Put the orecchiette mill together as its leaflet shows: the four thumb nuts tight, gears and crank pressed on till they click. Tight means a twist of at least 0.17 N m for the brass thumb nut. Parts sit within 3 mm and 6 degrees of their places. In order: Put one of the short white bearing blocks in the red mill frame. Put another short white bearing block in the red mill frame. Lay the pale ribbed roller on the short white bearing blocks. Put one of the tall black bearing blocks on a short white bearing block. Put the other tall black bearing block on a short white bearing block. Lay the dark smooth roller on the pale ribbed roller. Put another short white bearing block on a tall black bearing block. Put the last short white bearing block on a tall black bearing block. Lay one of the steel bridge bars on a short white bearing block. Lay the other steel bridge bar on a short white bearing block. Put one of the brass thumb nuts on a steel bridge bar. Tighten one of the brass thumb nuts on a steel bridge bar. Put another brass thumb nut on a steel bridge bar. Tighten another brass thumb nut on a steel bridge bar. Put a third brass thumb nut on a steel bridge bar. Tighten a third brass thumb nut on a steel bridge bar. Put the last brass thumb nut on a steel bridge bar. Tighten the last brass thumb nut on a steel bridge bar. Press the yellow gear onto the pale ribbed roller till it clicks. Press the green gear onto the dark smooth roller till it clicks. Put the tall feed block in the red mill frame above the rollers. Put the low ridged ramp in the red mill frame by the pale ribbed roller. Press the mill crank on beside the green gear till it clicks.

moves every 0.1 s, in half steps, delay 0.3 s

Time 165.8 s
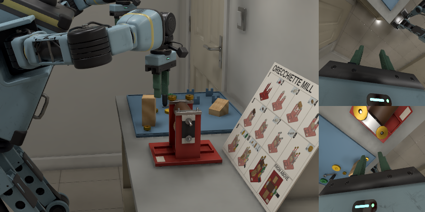C516 R501594612500600500458500409035e458546547 L461571779500600500416500445047e398544814

R477532542501410503500e520506519
R478530541501410503500
R479530539500412500500
R480530535500412500500
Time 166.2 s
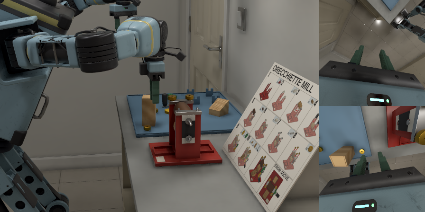C516 R496601621500600500524500403035e462549551 L461571779500600500416500445047e398544814

R483536530500424500500
R488552523502454501500
R489560515502480501500
R495548507500494500500
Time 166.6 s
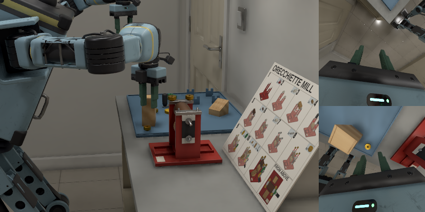C516 R491608629500600500579500439035e466552555 L461571779500600500416500445047e398545814

R499530502e503506503
R500514500
hold
hold
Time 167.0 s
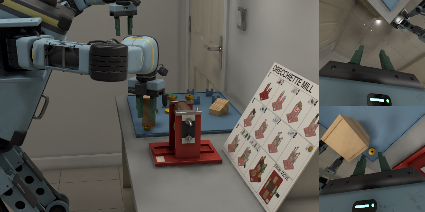C516 R490619631500600500588500452035e468558558 L461571779500600500416500445047e398545814

hold
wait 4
R502514501503504499500
R504528502505508498500
R502534501505506498500
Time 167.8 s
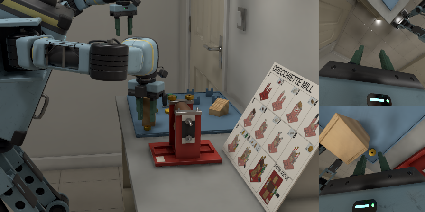C516 R490620631500600500587500451035e468557558 L461571779500600500416500445047e398545814

R502530501
R500520500
R500510500
R500504500
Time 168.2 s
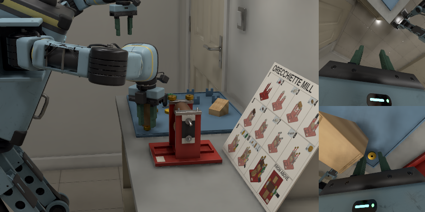C516 R490626632501600503585501448035e468560557 L461571779500600500416500445047e398545814

hold
hold
R500500500500500500465
hold
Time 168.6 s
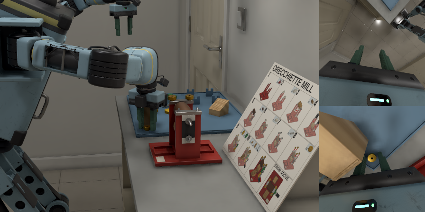C516 R490628632501600503585500448035e468562557 L461571779500600500416500445047e398545814

hold
hold
hold
hold
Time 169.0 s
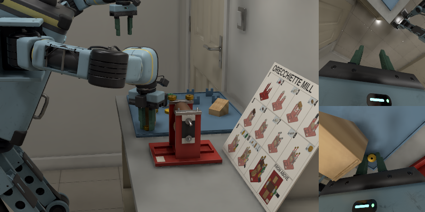C516 R490628632501600503585500448024e468562557 L461571779500600500416500445047e398545814

R500476500
R500448500
R502414501
R503388497499502502500e495444496
R512378481
R522384464500496500500
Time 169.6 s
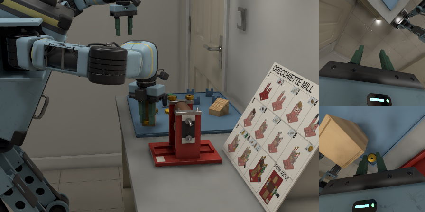C516 R490620632501600503585500448024e467559557 L461571779500600500416500445047e398545814

R528414451500474500500
R532444442498450499500
R535466439496430498500
R536476437498416499500
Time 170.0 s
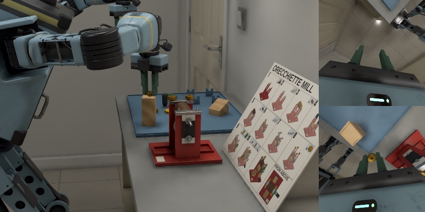C516 R494595626501600503587500451024e465548554 L461571779500600500416500445047e398544814

R537482435498412499500e480500481
R538486432498416499500e481498483
R540488428498418499500
R543490425498420499500
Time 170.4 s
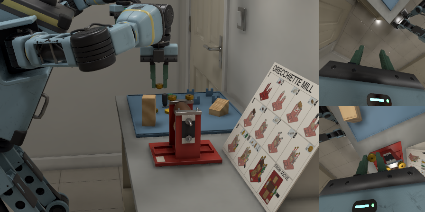C516 R501588613500600503600499504024e460548549 L461571779500600500416500445047e398544814

R544494423498420499500
R545494421498420499500
R545494421498420499500
R544494423498420499500
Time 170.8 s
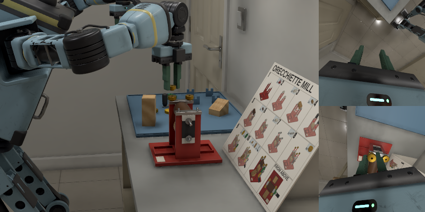C516 R511585597500600502579499561024e456548545 L461571779500600500416500445047e398545814

R542494422498420499500e500494500
R537504433498430499500
R530514445498442499500
R520522469498464499500
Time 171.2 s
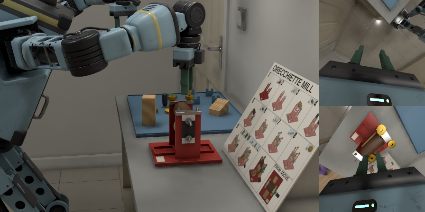C516 R521584580500600502530498595024e455549544 L461571779500600500416500445047e398545814

R507528490
R500520500
R500506500
hold
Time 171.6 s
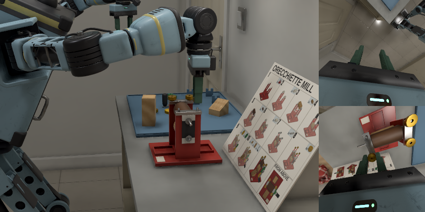C516 R526587570500600501495499600024e456550545 L461571779500600500416500445047e398545814

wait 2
R499500502
R501504503501498498500
R502506501501496498500
R500508500500494500500
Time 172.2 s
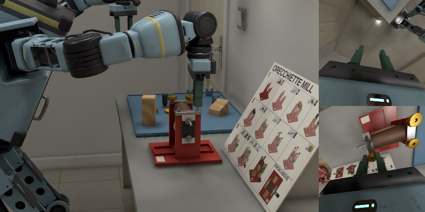C516 R526589570500600501496499600024e456551545 L461571779500600500416500445047e398545814

R500508500
R500510500500498500500
R500514500
R503500499
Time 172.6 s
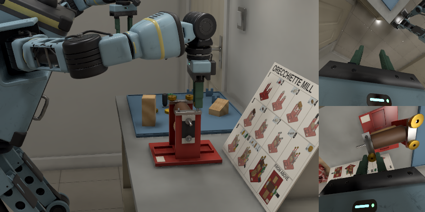C516 R526590570501600501492499600024e455551544 L461571779500600500416500445047e398545814

hold
hold
hold
hold
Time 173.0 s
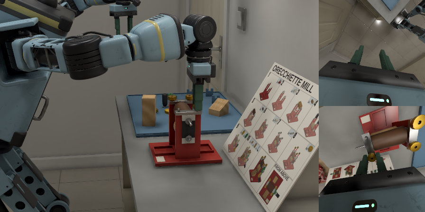C516 R526592570500600501492499600024e455552544 L461571779500600500416500445047e398545814

hold
R500498500
R501496503
R501492503498500499500
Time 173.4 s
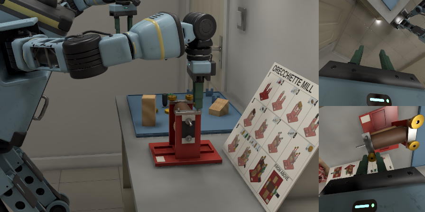C516 R526590570500600501492499600024e455551544 L461571779500600500416500445047e398545814

R501494503
R501502503498500499500
R500508500
R500510500
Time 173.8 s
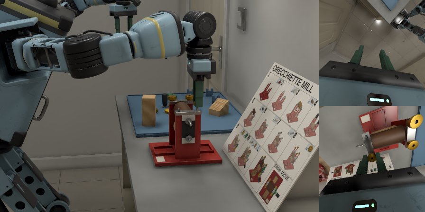C516 R527589571501600500492500600024e456551544 L461571779500600500416500445047e398545814

R500508500
R500512500
R500514500
R500500500
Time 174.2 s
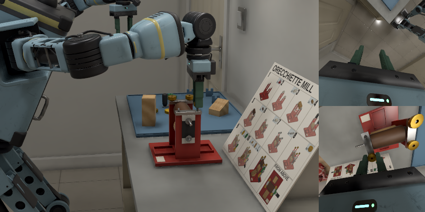C516 R527590571501600500492500600024e456551544 L461571779500600500416500445047e398545814

hold
hold
hold
hold
hold
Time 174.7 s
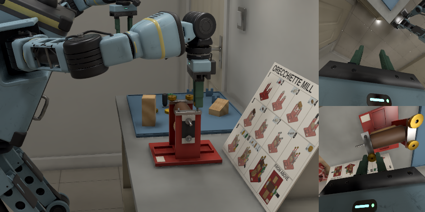C516 R527590571501600500492500600024e456551545 L461572779500600500416500445047e398545814

R499500497
R497500497502502501500
R497500497504502502500
R497502497
R498506499
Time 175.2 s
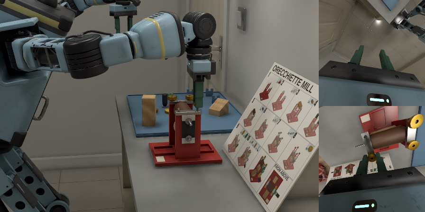C516 R527590571501600500492500600024e456551544 L461571779500600500416500445047e398545814

R500508500
R500510500
R500508500
R500506500
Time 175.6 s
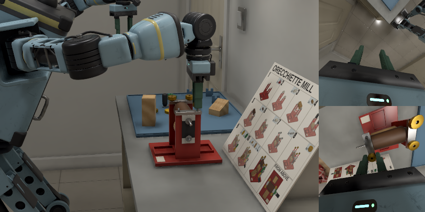C516 R526590570500600501493499600024e455552544 L461571779500600500416500445047e398545814

R500510500
R500512500
hold
R500500500
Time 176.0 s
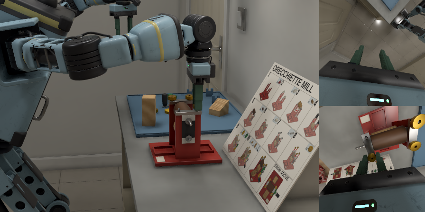C516 R526592570501600501493499600024e455552544 L461571779500600500416500445047e398545814

hold
R500500500500500500500
hold
hold
hold
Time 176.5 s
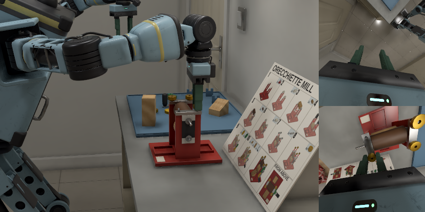C516 R526592570500600501493499600024e455552544 L461571779500600500416500445047e398545814

R500502500500548500500
R500502500500598500500
R500502500500616500500
R500502500500616500500
R500502500500616500500e498494499
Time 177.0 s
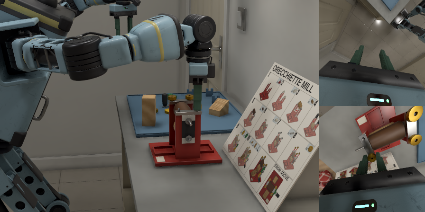C516 R526592570500600501518499598024e455552544 L461571779500600500416500445047e398545814

R500502500500616500500
R500502500500618500500
R500502500500618500500
R500502500500616500500
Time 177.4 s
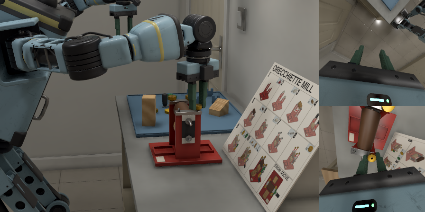C516 R526592571501600501587499549024e455552544 L461571779500600500416500445047e398545814

R500502500500616500500e498496499
R500502500500618500500
R500502500500616500500
R500502500500616500500
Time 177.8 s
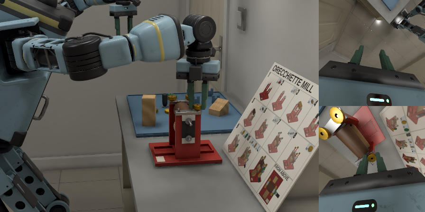C516 R526592571501600501593500463024e455552544 L461571779500600500416500445047e398545814

R500502500500616500500
R500502500500618500500e498496499
R498502499500618500500
R498502499500616500500
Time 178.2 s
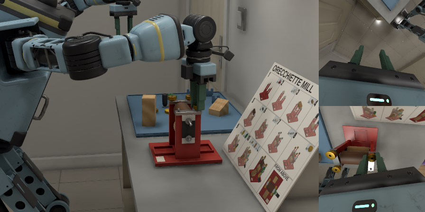C516 R526592571501600501531501405024e455552544 L461571779500600500416500445047e398545814

R498502499500616500500
R498502499500616500500e498494499
R498502499500616500500
R498502499500616500500
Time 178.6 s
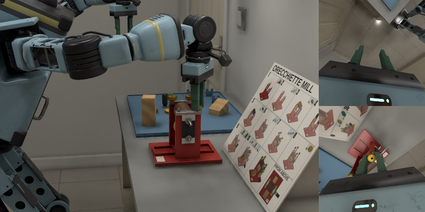C516 R526592570501600501445501416023e455552544 L461571779500600500416500445047e398545814

R498502499500616500500
R498502499500618500500
R498502499500608500500
R498502499500568500500
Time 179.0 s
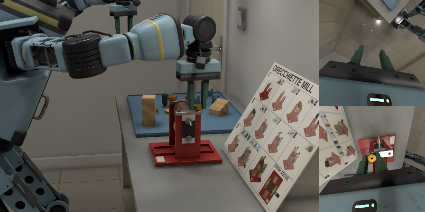C516 R526592570500600501401501489023e455551544 L461572779500600500416500445047e398545814

hold
hold
hold
R500502500500450500511e498492499
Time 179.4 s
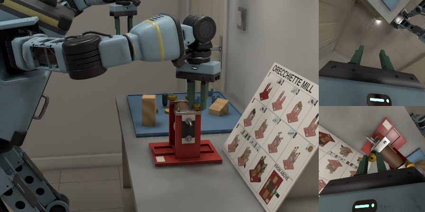C516 R526592570500600501413500550024e455552544 L461571779500600500416500445047e398545814

R500502500500402500500
R501500498501384498500
R501498498500384500500
R500500500500382500500
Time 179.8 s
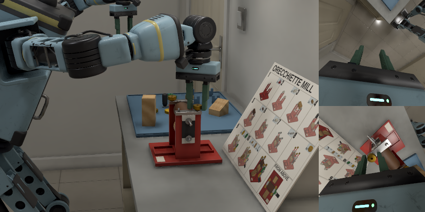C516 R526592570500600501404500527035e455551544 L461572779500600500416500445047e398545814

R501500503500382500500
R502500501500384500500
R500500500500384500500e498494499
R500500500500384500500
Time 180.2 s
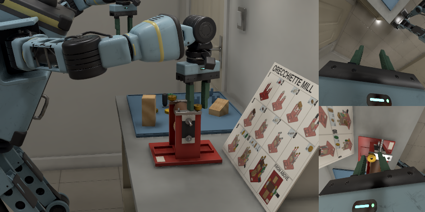C516 R526592570500600501418501443035e455552544 L461571779500600500416500445047e398545814

R500498500501384498500
R500500500501384498500
R500502500500384500500
R500500500500382500500
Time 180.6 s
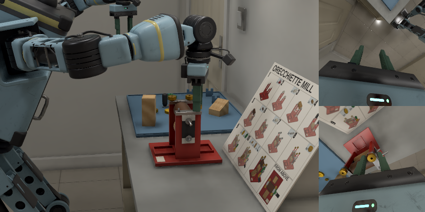C516 R526592570500600501493501400035e455551544 L461571779500600500416500445047e398545814

R499500502500384500500
R500500500500384500500e500496500
R500500500500384500500
R500500500500384500500
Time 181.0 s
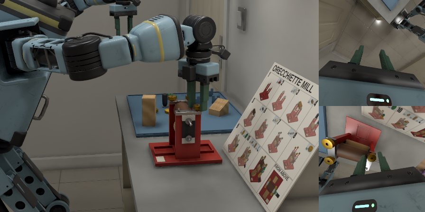C516 R526592570501600501573500431035e455552544 L461571779500600500416500445047e398545814

R500500500500384500500
R500500500500382500500
R500500500500384500500e498496499
R500500500500384500500
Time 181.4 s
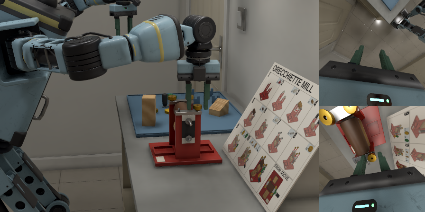C516 R526592570501600501599499513035e455552544 L461571779500600500416500445047e398545814

R498500499500384500500
R498500499500384500500
R500500500500400500466
R500500500500480500500
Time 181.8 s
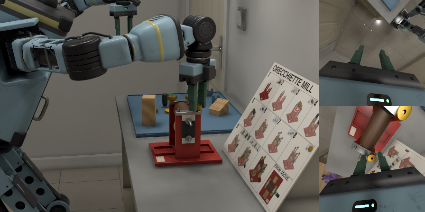C516 R526592571500600501553498585035e455552544 L461571779500600500416500445047e399545814

R500500500500570500500e498494499
R500500500500610500500
R500500500500616500500
R500500500500616500500
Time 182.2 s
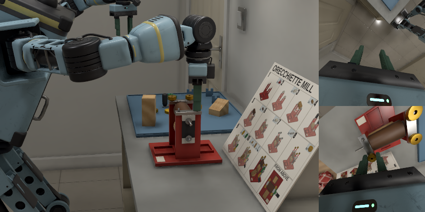C516 R526592571501600502518498598024e455553544 L461571779500600500416500445047e399545814

R500500500500616500500
R500500500500616500500e500494500
R500500500500618500500
R501500498500618500500
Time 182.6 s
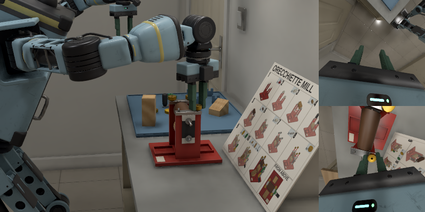C516 R526592571501600501587499549024e455553544 L461571779500600500416500445047e398545814

R501500498500616500500
R501500498500616500500
R501500498500618500500e500496500
R498500499502618501500
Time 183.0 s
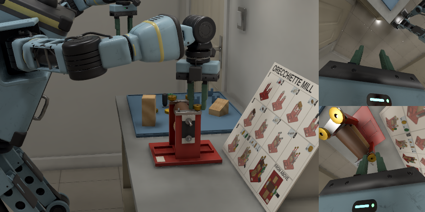C516 R526592571501600501593500463024e455552544 L461571779500600500416500445047e398545814

R498500499502616501500
R498500499500616500500
R498500499500618500500e500494500
R498500499500616500500
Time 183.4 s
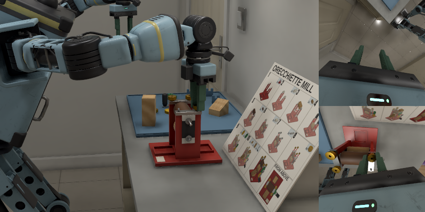C516 R526592571501600501530501405024e455552544 L461571779500600500416500445047e399546814

R498500499500616500500
R498500499502618501500
R498500499502616501500
R498500499500616500500e500494500
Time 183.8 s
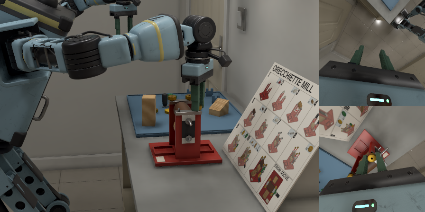C516 R526592570501600501446501416024e455551544 L461571779500600500416500445047e399545814

R498500499500618500500
R498500499500618500500
R498500499500608500500
R500500500500568500500
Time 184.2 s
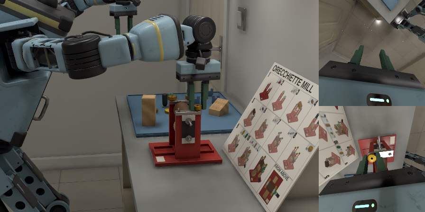C516 R526592570501600501401501489024e455551544 L461571779500600500416500445047e399545814

hold
hold
hold
R500500500500452500511
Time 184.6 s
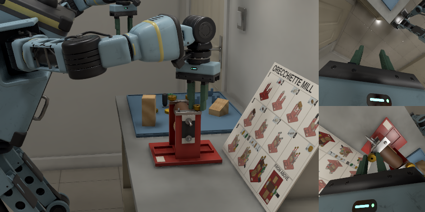C516 R526592570501600501413500550024e455552544 L461571779500600500416500445047e399545814

R500500500500402500500e498496499
R500500500500384500500
R500500500500384500500
R500502500500384500500
